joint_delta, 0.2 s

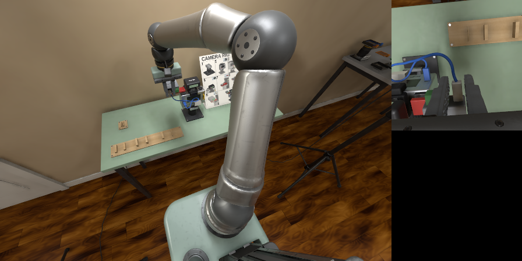R joints 33 25 51 94 -19 73 23, 529 49 241, -4 0 -100, 1 100 0, 20. Torso joints 463. Base. Camera 1 124 665, 56 -21 -81, -35 -94 0

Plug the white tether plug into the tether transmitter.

R516476509504518506488503 B500500500
